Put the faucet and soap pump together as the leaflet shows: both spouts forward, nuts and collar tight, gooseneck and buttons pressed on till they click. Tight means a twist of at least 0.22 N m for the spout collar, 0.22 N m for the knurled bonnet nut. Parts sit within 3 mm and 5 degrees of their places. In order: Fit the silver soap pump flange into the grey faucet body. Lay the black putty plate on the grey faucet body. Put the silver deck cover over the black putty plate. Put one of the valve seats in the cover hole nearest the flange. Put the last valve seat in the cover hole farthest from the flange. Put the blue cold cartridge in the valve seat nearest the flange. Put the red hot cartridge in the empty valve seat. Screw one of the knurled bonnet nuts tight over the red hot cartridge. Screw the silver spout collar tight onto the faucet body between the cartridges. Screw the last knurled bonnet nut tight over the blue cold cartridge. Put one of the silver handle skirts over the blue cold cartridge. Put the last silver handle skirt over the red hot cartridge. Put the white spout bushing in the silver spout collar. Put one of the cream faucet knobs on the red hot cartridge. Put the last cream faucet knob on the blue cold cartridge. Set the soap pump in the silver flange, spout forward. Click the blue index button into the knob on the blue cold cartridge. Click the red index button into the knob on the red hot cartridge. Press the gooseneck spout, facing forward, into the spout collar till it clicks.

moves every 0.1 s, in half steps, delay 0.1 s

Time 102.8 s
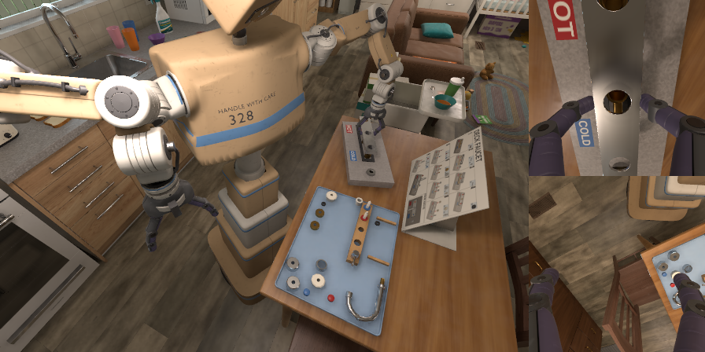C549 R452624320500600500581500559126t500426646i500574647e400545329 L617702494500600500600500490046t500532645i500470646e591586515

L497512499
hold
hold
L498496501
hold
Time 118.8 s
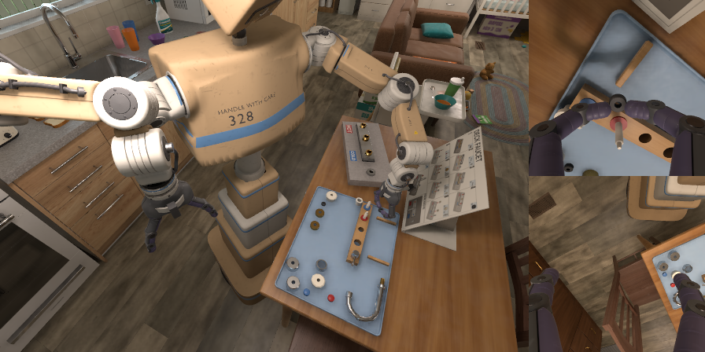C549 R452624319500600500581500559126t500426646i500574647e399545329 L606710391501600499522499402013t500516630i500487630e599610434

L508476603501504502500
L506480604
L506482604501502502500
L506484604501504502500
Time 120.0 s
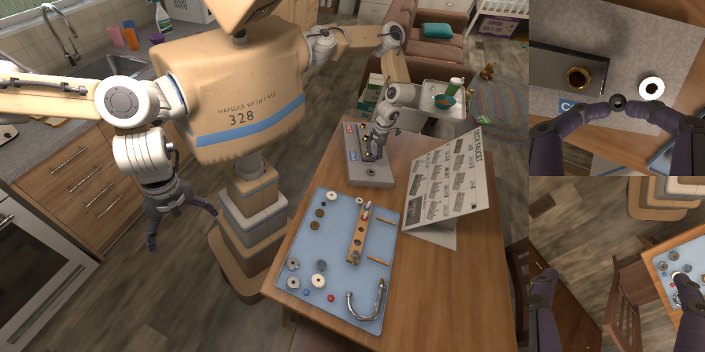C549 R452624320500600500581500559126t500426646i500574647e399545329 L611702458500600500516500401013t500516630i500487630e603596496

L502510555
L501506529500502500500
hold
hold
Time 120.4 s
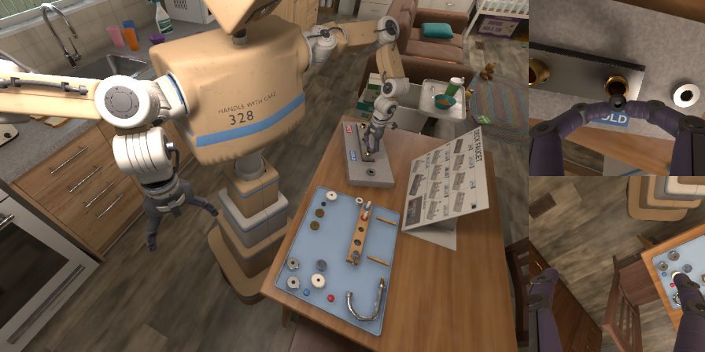C549 R452624320500600500581500559126t500426646i500574647e400545329 L612704469500600500514500401013t500516630i500486630e600593503

hold
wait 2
L497498499
L496498497
hold
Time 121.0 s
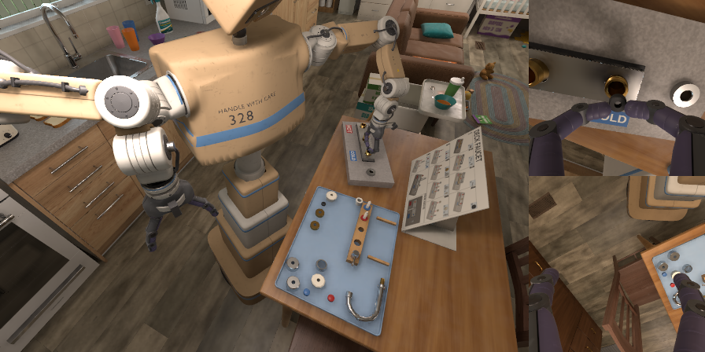C549 R452624320500600500581500559126t500426646i500574647e400545329 L612704468500600500514500401013t500516630i500486630e600593503

L497496499
hold
hold
L506504504
L512510507
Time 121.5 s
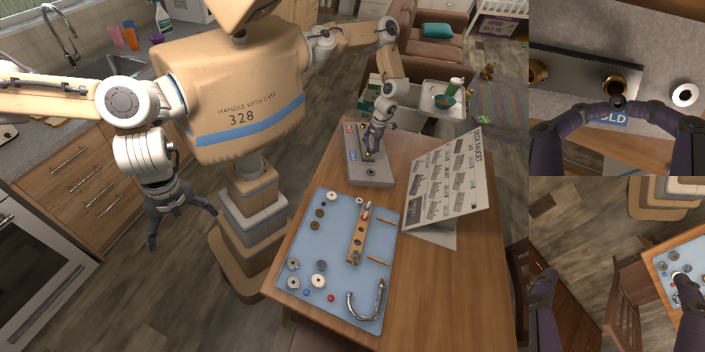C549 R452624320500600500581500559126t500426646i500574647e400545329 L612704468500600500514500401013t500516630i500486630e600593503

L507510505
L501506502499500498500
L498502501
hold
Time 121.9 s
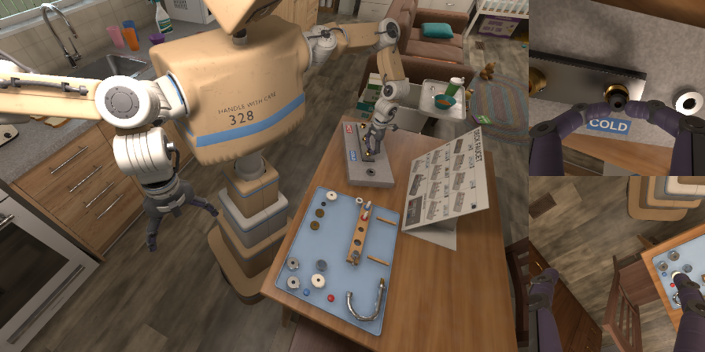C549 R452624320500600500581500559126t500426646i500574647e400545329 L614707469500600500514500401013t500516630i500486630e600594502

hold
hold
L498498501
L498502501
L496504502
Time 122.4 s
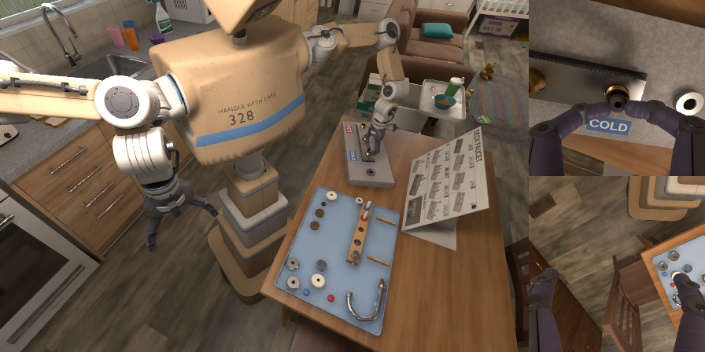C549 R452624320500600500581500559126t500426646i500574647e400545329 L614707469500600500514500401013t500516630i500486630e600594502

L497504499
L497504499
L498504501
L498502501
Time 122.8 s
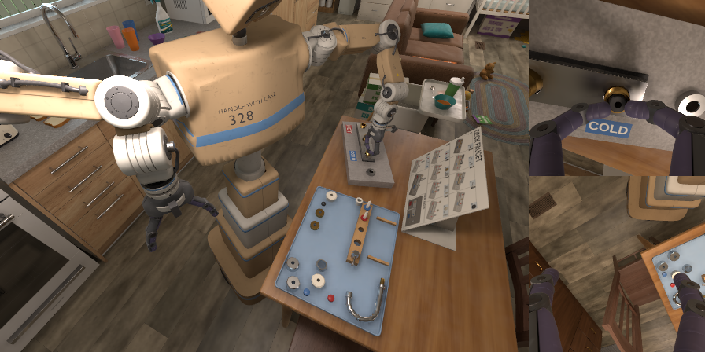C549 R452624320500600500581500559126t500426646i500574647e400545329 L614709469500600500514500401013t500516630i500486630e601595501

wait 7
Lt500496498i500506497
Lt500499500i500501500
Lt500502500i500498500
Lt500504500i500496500
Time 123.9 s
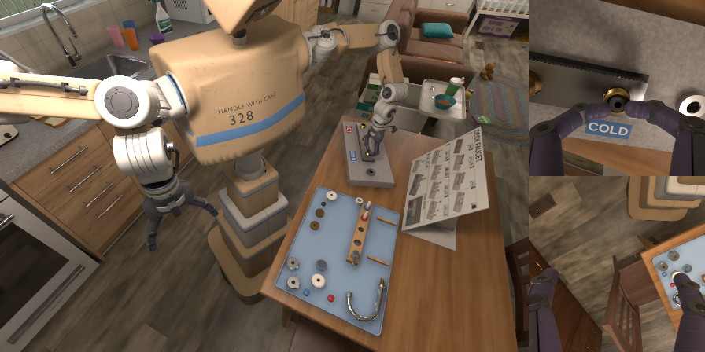C549 R452624320500600500581500559126t500426646i500574647e400545329 L614709469500600500514499401013t500516630i500486631e601595501

Lt500505500
L498496501i500496500
hold
Lt500500501i500498500
L496492497t500499500
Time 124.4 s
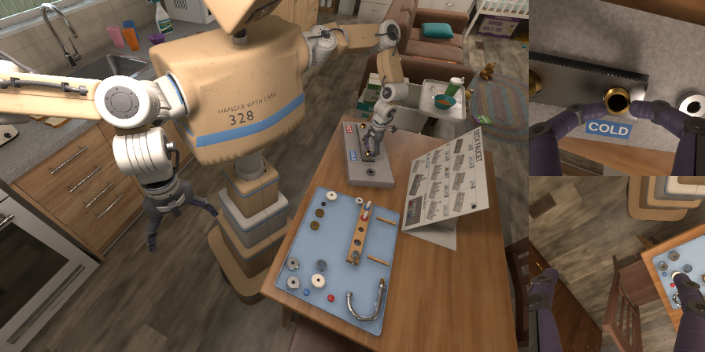C549 R452624320500600500581500559126t500426646i500574647e400545329 L614709469500600500514500401022t500521630i500482630e601595501

L495476489
L490466474t500504499i500495500
L477474442500498500500t500504500
L464488415
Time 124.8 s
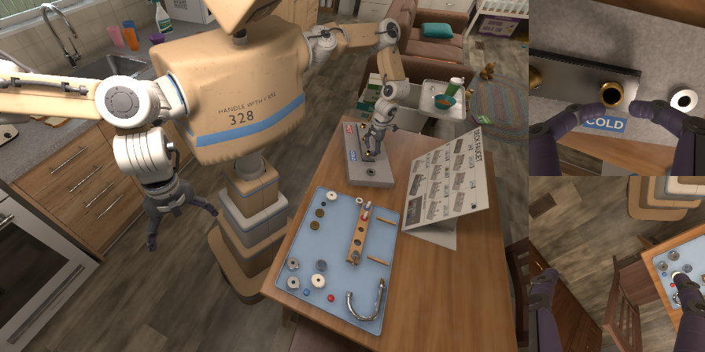C549 R452624320500600500581500559126t500426646i500574647e400545329 L613705466500600499514499401024t500521630i500480630e601594501

L456496404500498500500
L449500405
L443500410501498502500
L436502413501496502500
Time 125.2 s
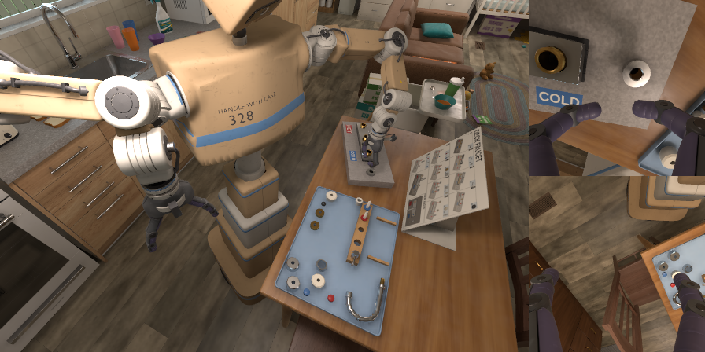C549 R453624320500600500581500559126t500426646i500574647e400545329 L604704446500600499516499401031t500524630i500476630e606600489

L431504418e510530411
L427508422500498500500e504528403
L422508427e495532402
L418508431500498500500
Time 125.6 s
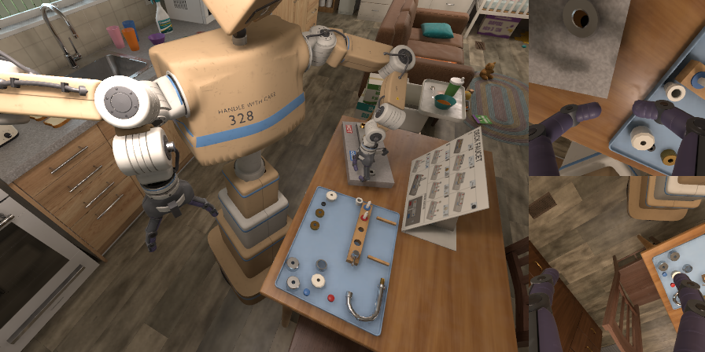C549 R452624320500600500581500559126t500426646i500574647e400545329 L590706428500600500518500402031t500524630i500476630e608606469

L416512436500496500500
L412514442
L407516450500498500500
L413520458
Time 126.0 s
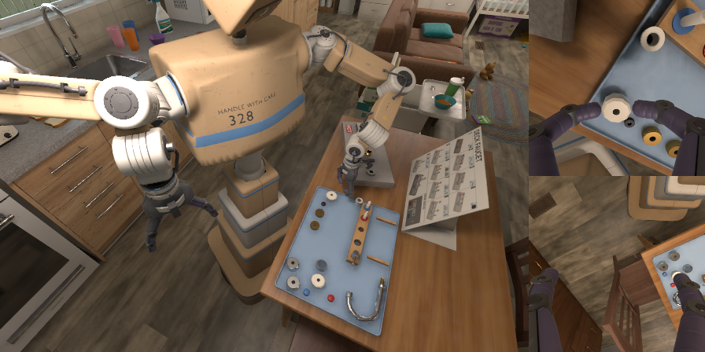C549 R452624320500600500581500559126t500426646i500574647e399545329 L571709413500600500520500402031t500524630i500476630e603615449

L431524471500498500500
L451520481
L477510493
hold
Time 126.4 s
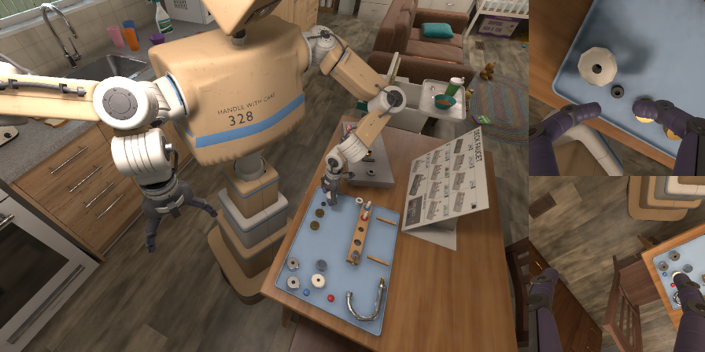C549 R452624319500600500581500559126t500426646i500574647e399545329 L556714406500600501521501402031t500524630i500476630e594622435

hold
hold
L499498503
hold
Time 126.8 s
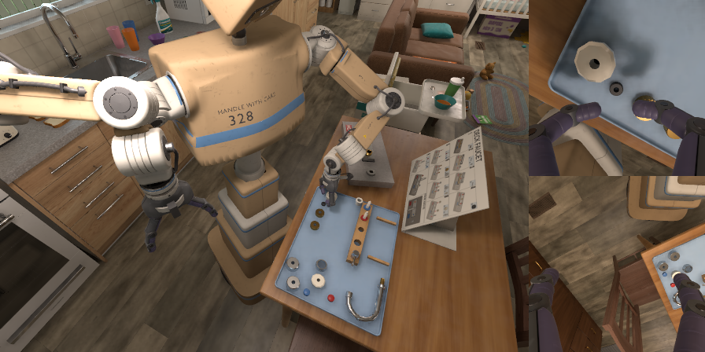C549 R452624319500600500581500559126t500426646i500574647e399545329 L555715405500600500521500402031t500524630i500476630e594622435

L500498504
hold
L502498504
hold
hold
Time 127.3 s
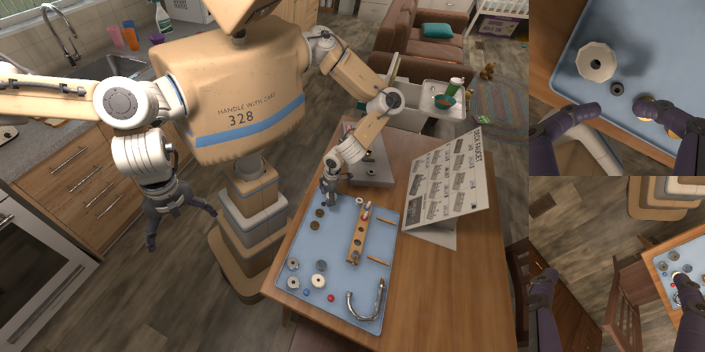C549 R452624319500600500581500559126t500426646i500574647e399545329 L555715406500600500521500402031t500524630i500476630e594623435

L499516503
L499532503
L500534504
L502526504
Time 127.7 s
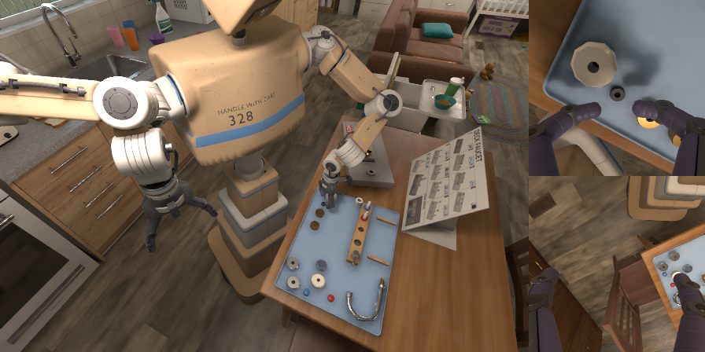C549 R452624319500600500581500559126t500426646i500574647e399545329 L555719406500600501521501402031t500524630i500476630e593624436

L501524502
L500522500
L499512503
hold
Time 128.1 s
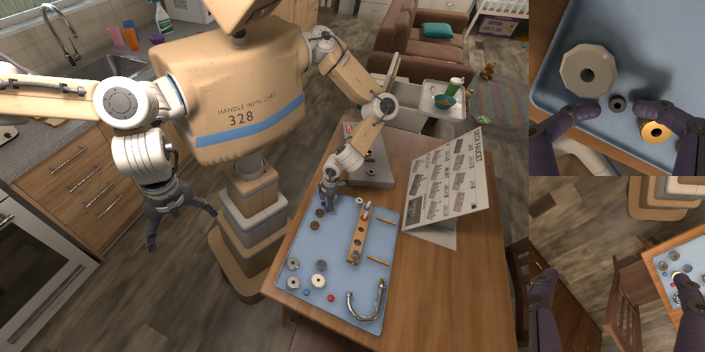C549 R452624319500600500581500559126t500426646i500574647e399545329 L556725406500600501521501402031t500524630i500476630e591627436

hold
Lt500493500i500505500
hold
Li500505500
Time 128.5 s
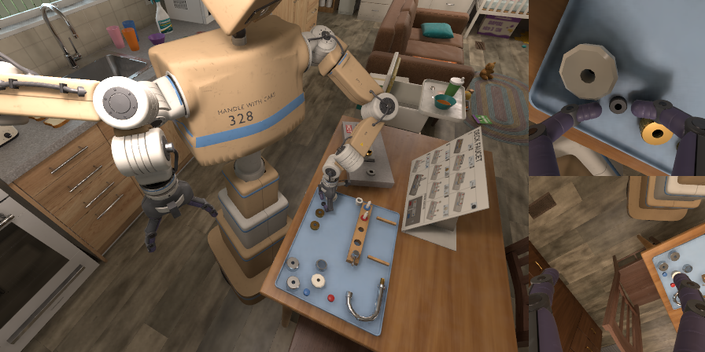C549 R452624319500600500581500559126t500426646i500574647e399545329 L556725406500600500521500402026t500521630i500478630e591628437

Li500505500
Lt500499500i500505500
Lt500498500i500505500
Lt500497500i500505500
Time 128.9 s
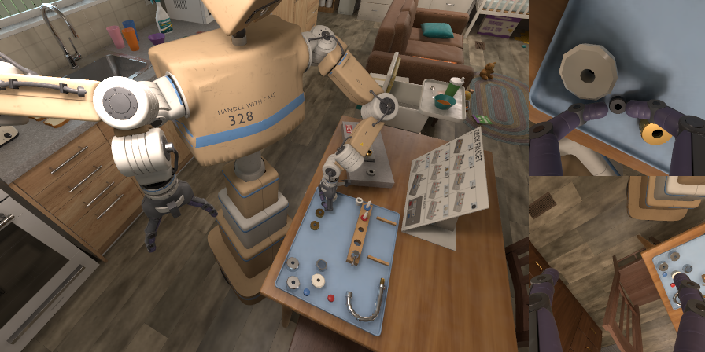C549 R452624319500600500581500559126t500426646i500574647e399545329 L556725406500600500521500402016t500517630i500484630e591628437

Lt500496500i500505500
Lt500500499i500501499
Lt500499498i500505497
Lt500497497i500508495
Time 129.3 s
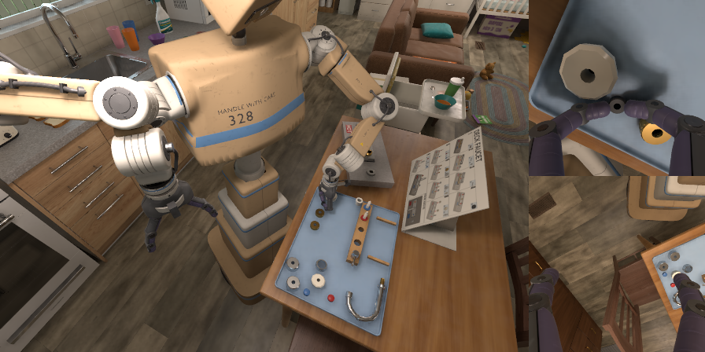C549 R452624319500600500581500559126t500426646i500574647e399545329 L556725406500600500521500402013t500516631i500486631e591628437

Lt500495497
Lt500494497i500508496
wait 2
L499474503
L504450505
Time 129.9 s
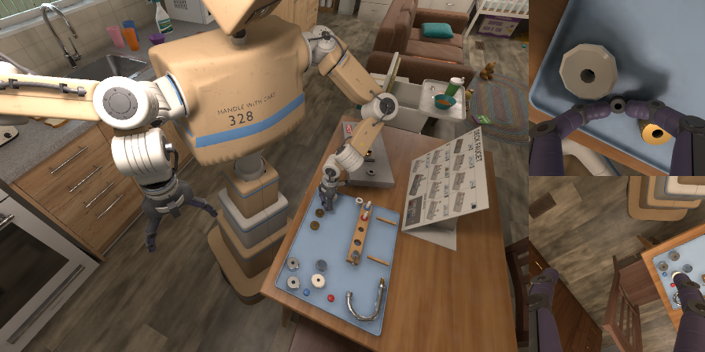C549 R452624319500600500581500559126t500426646i500574647e399545329 L556725406500600500521500402013t500516630i500487630e591628437

L531446514500496500500
L562452528500492500500
L586460545500490500500e552450566
L599466559500488500500
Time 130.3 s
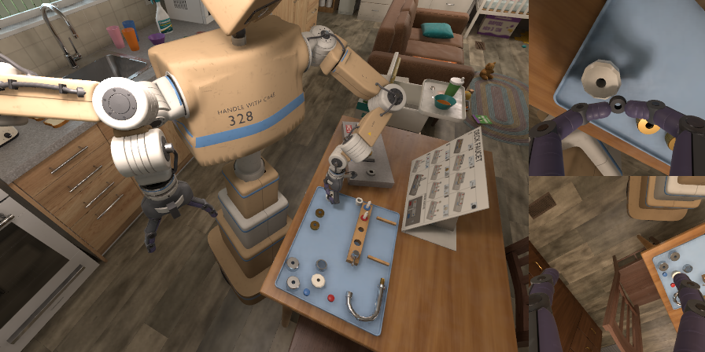C549 R452624319500600500581500559126t500426646i500574647e399545329 L562715409500600500524500403013t500516630i500487630e598621442

L603472570501486502500
L601476580501488502500
L592480584500488500500
L586482590501488497500
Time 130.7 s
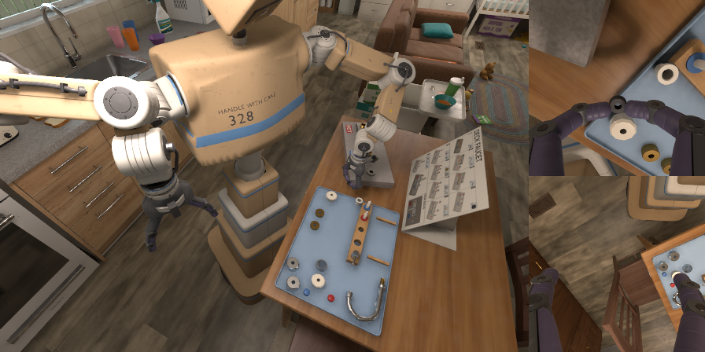C549 R452624320500600500581500559126t500426646i500574647e399545329 L584708423499600500533500406013t500516630i500487630e607610464

L579486595502488499500
L573486600500488500500
L566486608500490500500
L558488612500490500500
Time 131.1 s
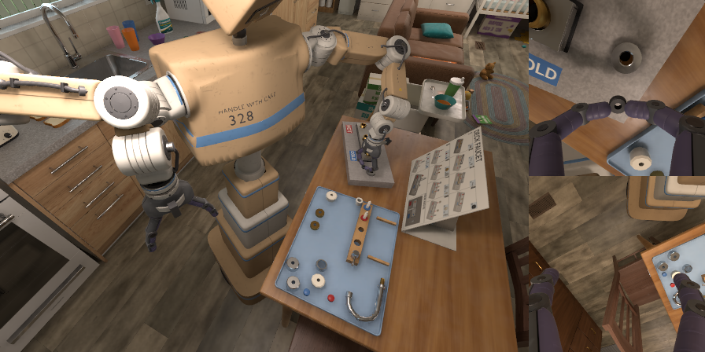C549 R452624320500600500581500559126t500426646i500574647e399545329 L603705444500600500542500409013t500516630i500487630e606601487

L549488616499488498500
L541488616499490498500
L534490621500490500500
L526492623500490500500
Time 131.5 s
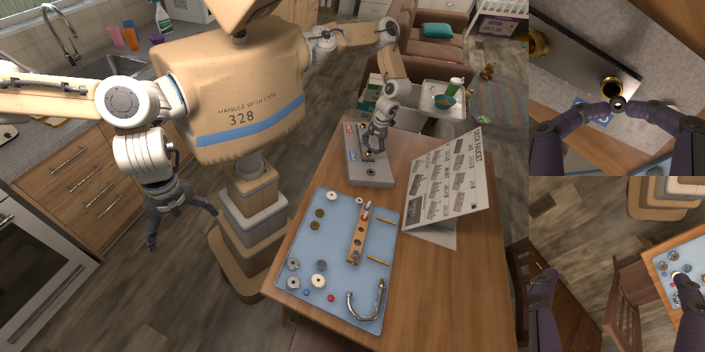C549 R452624320500600500581500559126t500426646i500574647e399545329 L614703470500600500549500413013t500516630i500487630e599593504

L517492627501488497500
L508494627501488497500e470474539
L500496624500490500500e472482534
L493500614500492500500
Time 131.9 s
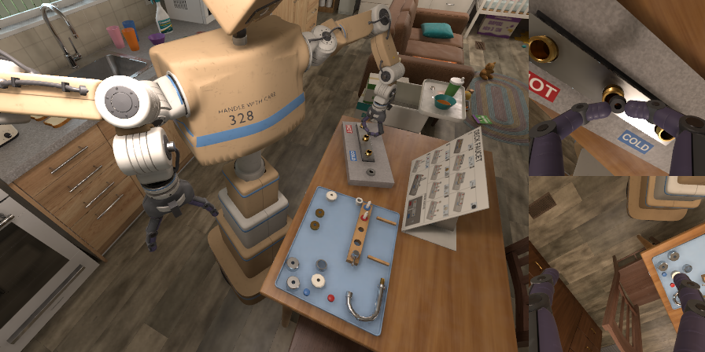C549 R452624320500600500581500559126t500426646i500574647e400545329 L619703497500600500556500417013t500516630i500487630e592586513

L490504589500492500500
L488506563
L493504532
L495500509501498497500
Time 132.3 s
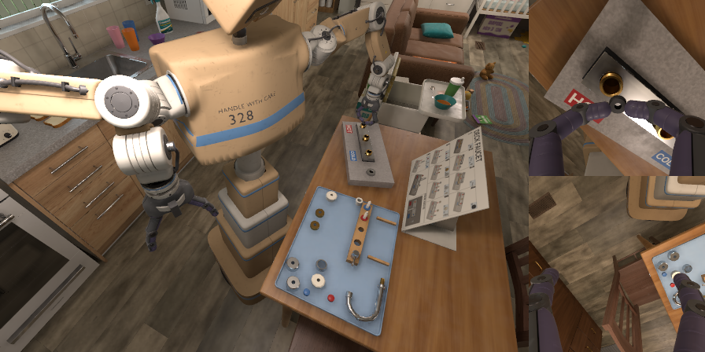C549 R452624320500600500581500559126t500426646i500574647e400545329 L617704517499600500560500420013t500516630i500486630e590584516

hold
hold
hold
hold
L496496497
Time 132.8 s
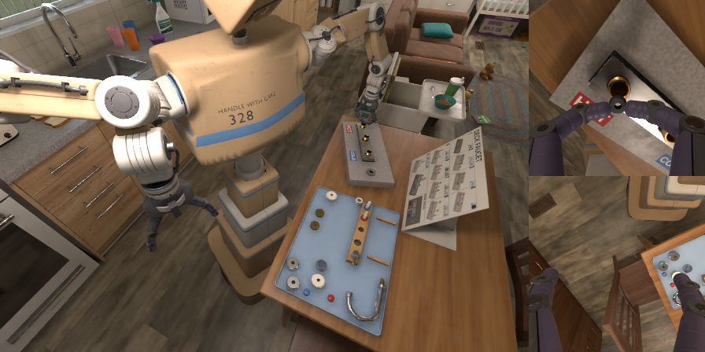C549 R452624320500600500581500559126t500426646i500574647e400545329 L617704519501600500561500421013t500516630i500486630e589584517

hold
L497498499
L497498499
hold
hold
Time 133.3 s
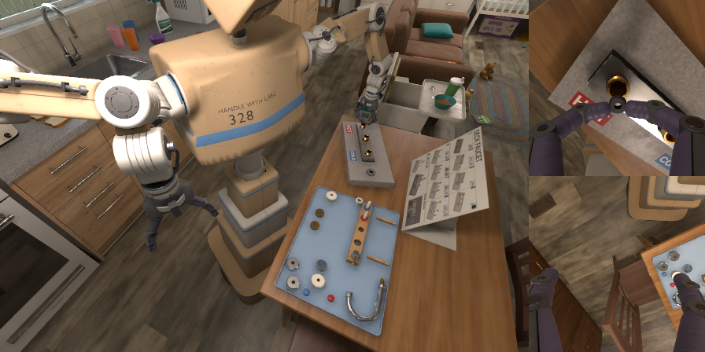C549 R452624320500600500581500559126t500426646i500574647e400545329 L617704518501600500561500421013t500516630i500486630e590584517

L505504506
L513510509499500503500
L510510506
L501506502
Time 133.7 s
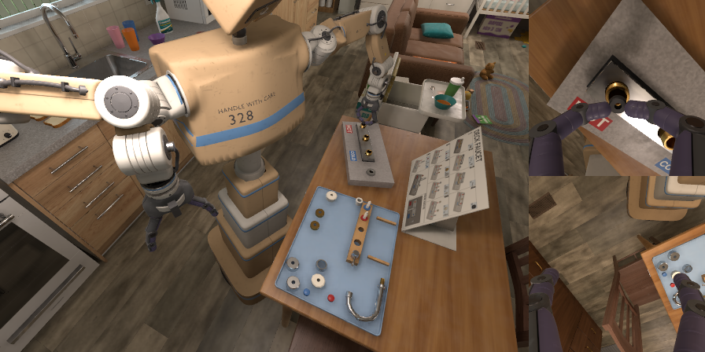C549 R452624320500600500581500559126t500426646i500574647e400545329 L619706519499600500561500421013t500516630i500486630e591586515

hold
L496498502501500497500
hold
hold
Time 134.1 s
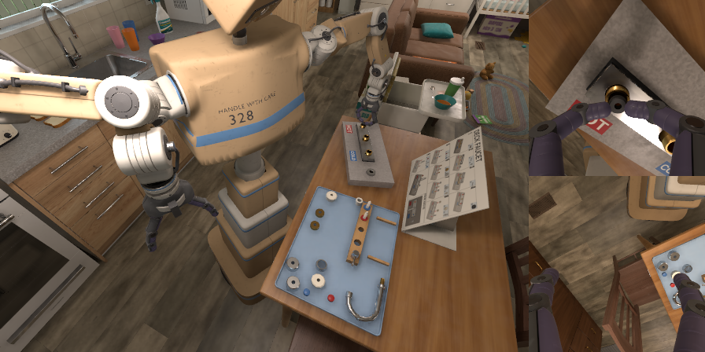C549 R452624320500600500581500559126t500426646i500574647e400545329 L619707519500600500561500421013t500516630i500486630e592587514

hold
L500500500
L497502499
L497504499
L498504501
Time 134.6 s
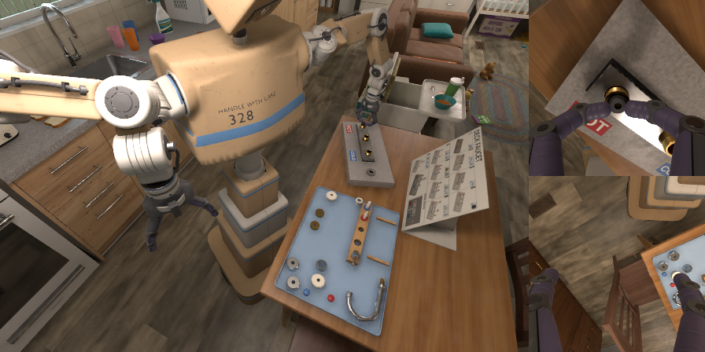C549 R452624320500600500581500559126t500426646i500574647e400545329 L619708519500600500561500421013t500516630i500486630e592587514

L498504501
L498504501
hold
L498496501
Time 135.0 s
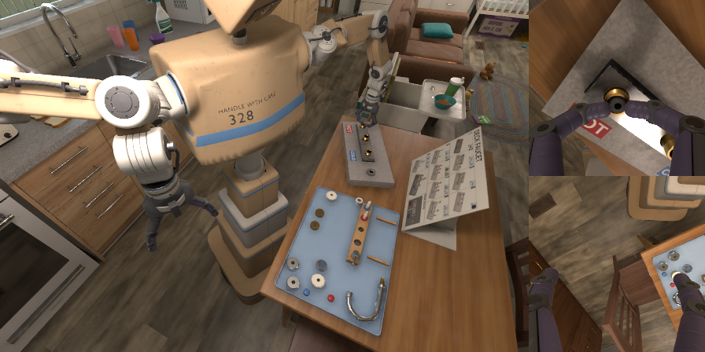C549 R452624320500600500581500559126t500426646i500574647e400545329 L619709519500600500561500421013t500516630i500486630e593588513

hold
hold
hold
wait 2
Lt500496498i500507497
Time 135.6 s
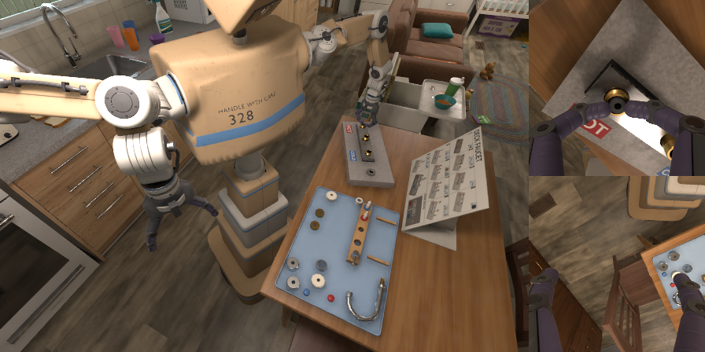C549 R452624320500600500581500559126t500426646i500574647e400545329 L619709519500600500561500421013t500516630i500486631e593588513

L496498500t500498499i500503499
Lt500501500i500499500
Lt500503500i500497500
Lt500505500i500495500
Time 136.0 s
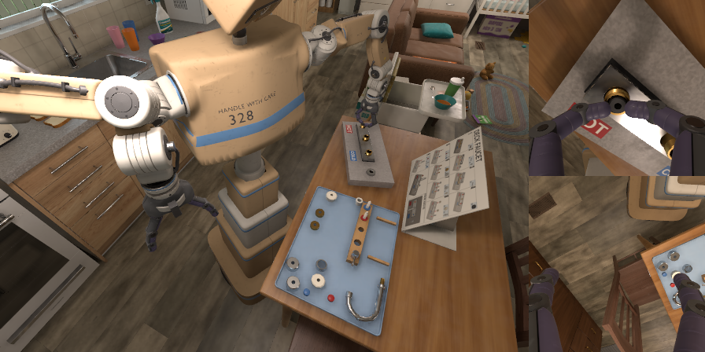C549 R452624320500600500581500559126t500426646i500574647e400545329 L619709519500600500561500421013t500516630i500486631e593588513

hold
hold
hold
L498494501
L498468501t500499500i500499500
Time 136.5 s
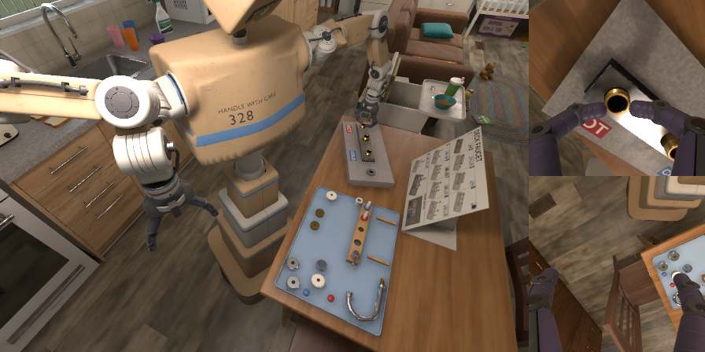C549 R452624320500600500581500559126t500426646i500574647e400545329 L619709519500600500561500421022t500521630i500482630e593588513

L500442500i500499500
L498454501
L498480501
hold
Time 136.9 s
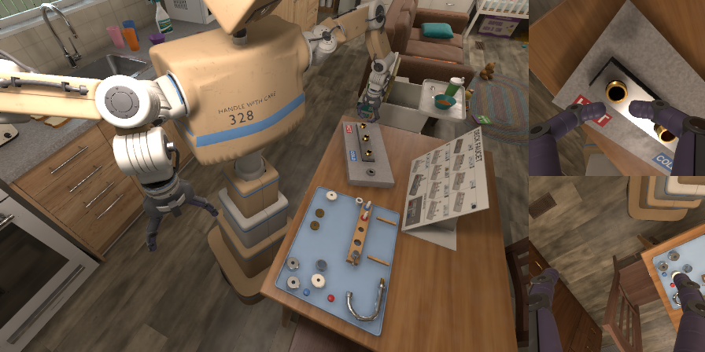C549 R452624320500600500581500559126t500426646i500574647e400545329 L619701519501600500561500421022t500520630i500481631e589583517

hold
hold
Lt500505505i500495505
Lt500519514i500479515
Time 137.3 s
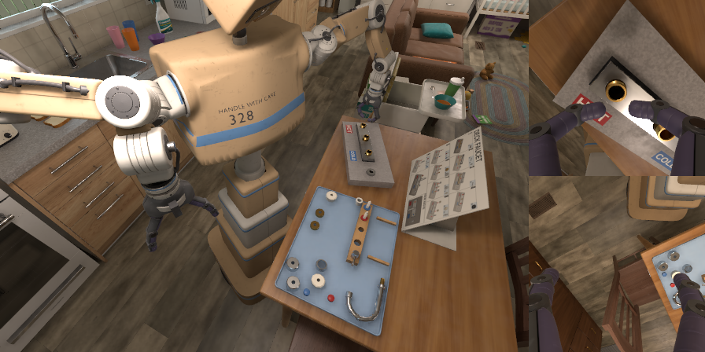C549 R453624320500600500581500559126t500426646i500574647e400545329 L620701519500600500561500421022t500520630i500481631e589583517

Lt500538517i500459517
Lt500543511i500454511
Lt500534502i500469502
Lt500519498i500482498
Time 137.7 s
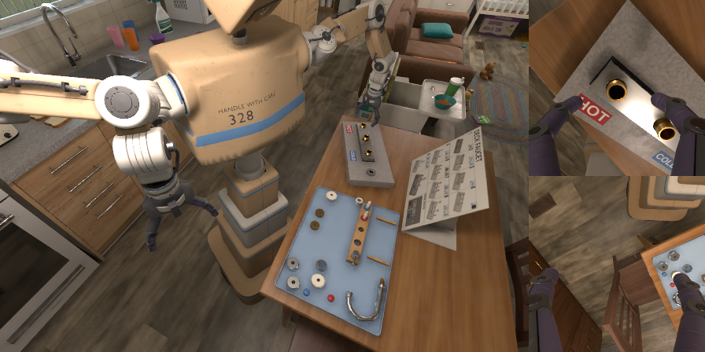C549 R452624320500600500581500559126t500426646i500574647e400545329 L619701519500600500561500421094t500555648i500444649e589583517

hold
hold
L491496471500496500500t500497500i500504500
L486494438500494500500t500486500i500512500
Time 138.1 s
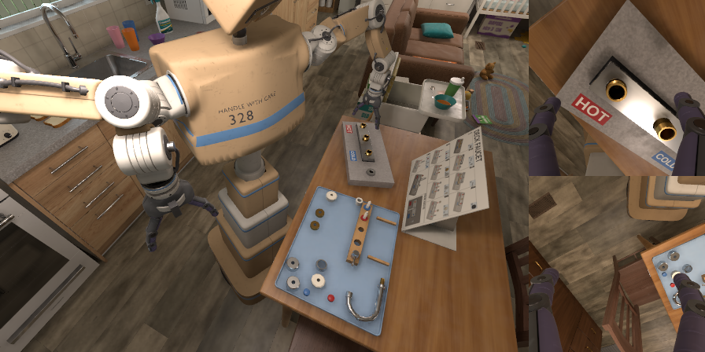C549 R452624320500600500581500559126t500426646i500574647e400545329 L619701519500600500561500421126t500574646i500426647e589583517

L482492413500492500500t500488500
L481492400500490500500t500490499i500510499
L479492392500490500500t500494499i500510499
L479492392500488500500t500495500i500511500
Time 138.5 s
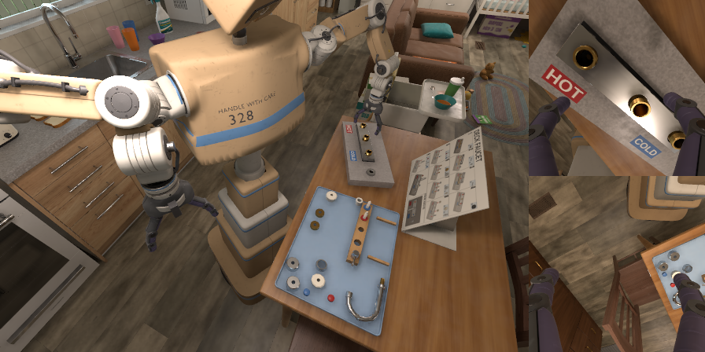C549 R452624320500600500581500559126t500426646i500574647e400545329 L616700502500600500565500424105t500561646i500439647e590583516

L478492395500488500500t500495500i500512500
L477492393500490500500t500494500i500512500
L478492391500490500500t500493500i500512500
L478494395500490500500t500492500i500512500
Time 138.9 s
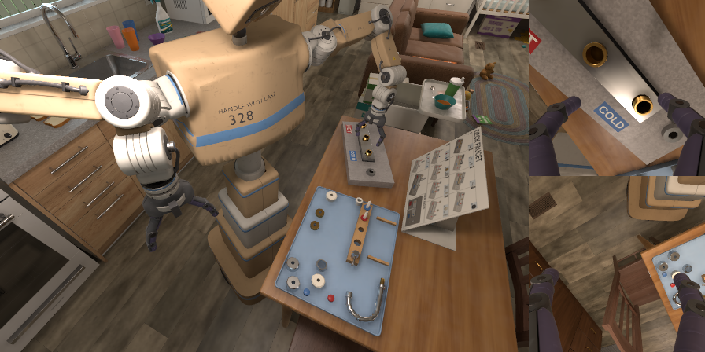C549 R452624320500600500581500559126t500426646i500574647e400545329 L612699478501600500572500430085t500554646i500453647e595588510

L477494393500490500500t500492500i500512500
L477494393501490502500t500492500i500512500
L477494393500490500500t500492500i500512500e533534417
L478494391500488500500t500492500i500512500e531528407
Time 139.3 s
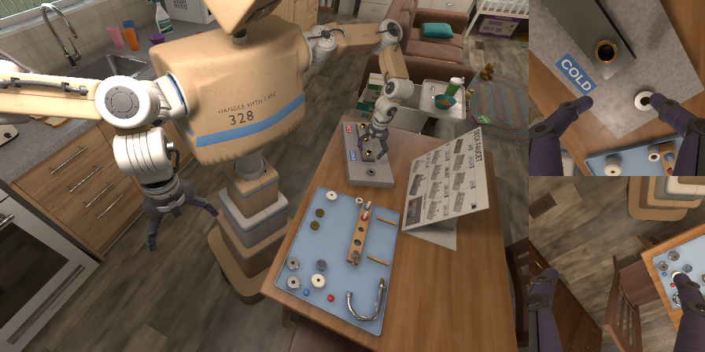C549 R452624320500600500581500559126t500426646i500574647e400545329 L608698454500600500577500436061t500544646i500467647e603596497

L478494391500488500500t500488500i500507500e525526401
L478496395500490500500t500488500i500505500
L478496395500490500500t500488500i500504500
L478498395500490500500t500495500i500502500
